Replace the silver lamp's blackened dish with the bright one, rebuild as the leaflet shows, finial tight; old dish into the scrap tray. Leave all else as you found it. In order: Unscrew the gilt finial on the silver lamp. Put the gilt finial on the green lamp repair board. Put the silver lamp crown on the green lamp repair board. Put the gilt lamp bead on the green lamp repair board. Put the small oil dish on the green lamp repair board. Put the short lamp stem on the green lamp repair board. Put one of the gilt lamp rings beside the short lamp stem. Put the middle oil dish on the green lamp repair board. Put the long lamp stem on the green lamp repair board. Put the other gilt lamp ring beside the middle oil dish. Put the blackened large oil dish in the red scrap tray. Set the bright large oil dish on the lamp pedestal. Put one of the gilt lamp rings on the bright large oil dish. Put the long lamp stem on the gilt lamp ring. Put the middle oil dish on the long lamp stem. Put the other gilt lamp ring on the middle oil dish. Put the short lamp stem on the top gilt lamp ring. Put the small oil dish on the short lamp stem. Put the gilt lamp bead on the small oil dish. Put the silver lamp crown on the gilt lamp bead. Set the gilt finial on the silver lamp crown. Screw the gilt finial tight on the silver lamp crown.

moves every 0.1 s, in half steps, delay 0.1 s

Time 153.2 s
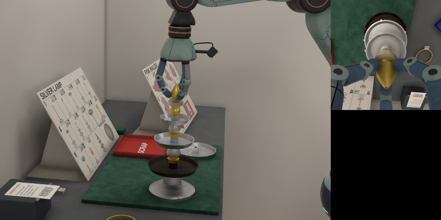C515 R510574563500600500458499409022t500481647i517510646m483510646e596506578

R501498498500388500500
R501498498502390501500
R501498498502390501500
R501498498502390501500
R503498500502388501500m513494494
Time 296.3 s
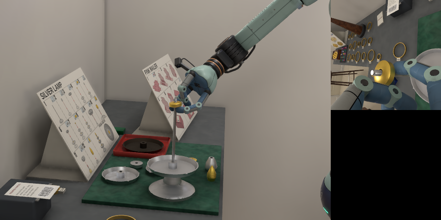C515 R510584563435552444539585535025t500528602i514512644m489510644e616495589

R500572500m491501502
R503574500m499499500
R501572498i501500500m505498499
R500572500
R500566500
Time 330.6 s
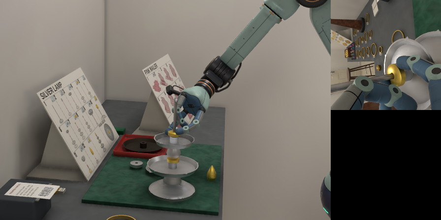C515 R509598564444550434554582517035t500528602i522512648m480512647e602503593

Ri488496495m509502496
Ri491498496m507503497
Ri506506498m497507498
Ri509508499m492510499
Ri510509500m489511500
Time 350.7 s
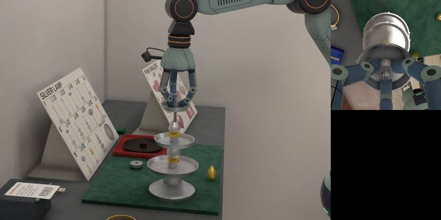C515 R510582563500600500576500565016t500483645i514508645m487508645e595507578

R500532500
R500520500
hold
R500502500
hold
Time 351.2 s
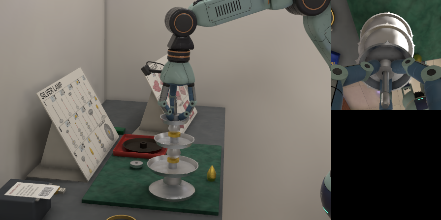C515 R511589563500600500576500565016t500483645i514508645m487508645e594508578

hold
Rt500516492i483487489m516487489
Rt500501500i499500500m501500500
Rt500498500i502501500m498501500
Rt500496500i503502500m497502500
Rt500494500i505503500m494503500
Rt500493501i507504501m492504501
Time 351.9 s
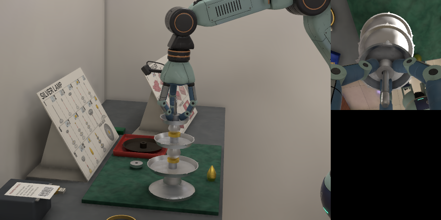C515 R511589563500600500576500565022t500480646i516510645m484509645e594508578

Rt500496501i505503501m494503501
hold
R500498500
R500494500
R500490500
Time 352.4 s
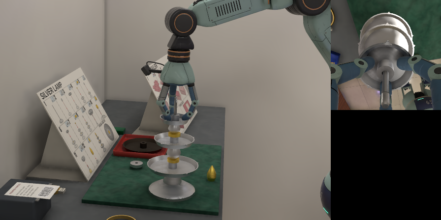C515 R511589563500600500576500565036t500474647i522513646m478513646e594508578

R500490500
R500492500t500499500
Ri501500500
hold
hold
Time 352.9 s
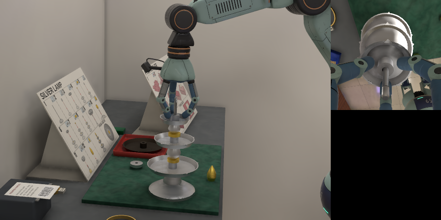C515 R510587563500600500576500565037t500473647i523513646m477513646e594508578

Rt500492500i507504500m492504500
hold
Rm494504500
hold
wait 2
R500488500
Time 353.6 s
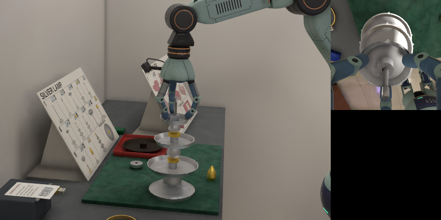C515 R510587563500600500576500565053t500465647i529517646m470517646e594508578

R500470500
R500446500
R501422498
R502420504
R501434516
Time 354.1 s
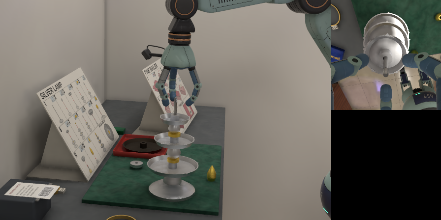C515 R510576563500600500576500565053t500465647i530517646m470517646e596506578

R502462528
R502496541
R501532556
R503562564
R502580566
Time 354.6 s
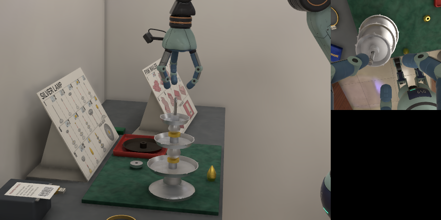C515 R511570572500600500576500565053t500465647i530517646m470517646e597505581

R503588564
R503594564
R502592561
R502594558
R503596557
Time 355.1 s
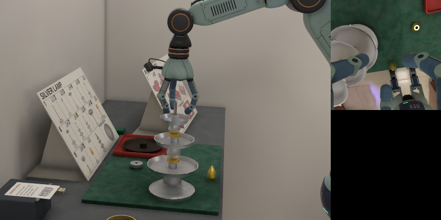C515 R512594590500600499576500565053t500465647i530517646m470517646e595507587

R503596554
R503600554
R503596554
R502592551
R503582544
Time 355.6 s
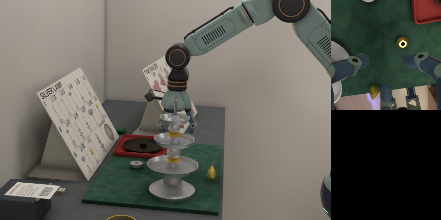C515 R513621605500600499576500565053t500465647i530517646m470517646e587515594

R501562533
R502538521
R501516508
hold
hold
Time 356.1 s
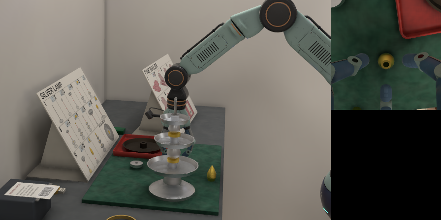C515 R513635613500600499576501565053t500465647i530517646m470517646e581521598

Rt500505500i496498500m504498500
hold
Rt500505500m504498500
Rt500504499i495497499m505497499
Rt500514495i483490493m517490493
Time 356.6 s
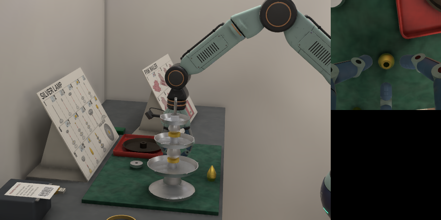C515 R513635613500600499576501565044t500471647i526515646m474515646e581521598

Rt500505498i494497498m506496498
Rt500497502i504502502m496502502
Rt500492503m491505504
hold
hold
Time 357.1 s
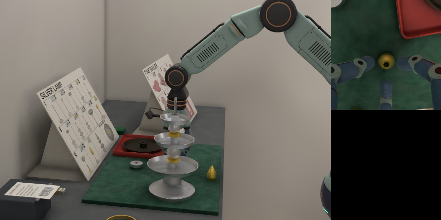C515 R513635613500600499576501565039t500472646i524514646m477514646e581521598

hold
R499518502t500501500i499499500m501499500
R499534502503500500500i499500500m500499500
R500534500m500499500
R500522500500500500500m500501500
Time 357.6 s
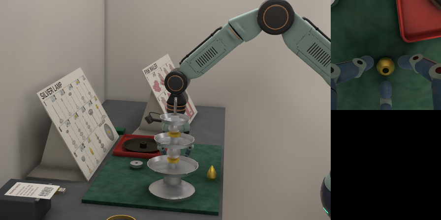C515 R513640613500600500576500565040t500472646i524514647m476514646e580523598

R502512501m500501500
hold
R500500500
hold
Rt500505500i496497500m504497500
hold
Rt500505500i496497500
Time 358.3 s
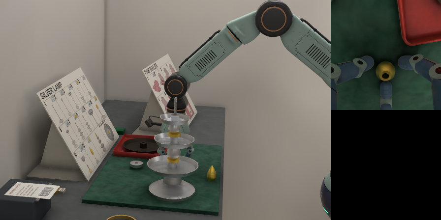C515 R513642613500600500576500565038t500473646i523514647m476514647e579524599

Rt500505500i496497500m504498500
Rt500504500i496498500m504498500
Rt500501500i498499500m502499500
Rt500512494i484491491m516491491
Rt500523487i471483480m528484481
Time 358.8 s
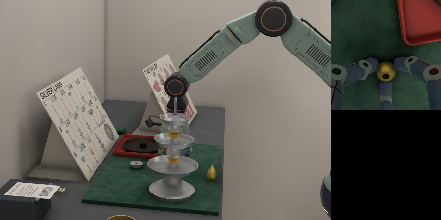C515 R513642613500600500576500565026t500480647i519511647m481511647e579524599

Rt500526485i469482477m530482478
hold
Rt500525485i470482477m529483478
Rt500520489i476485484m523486485
Ri477485484
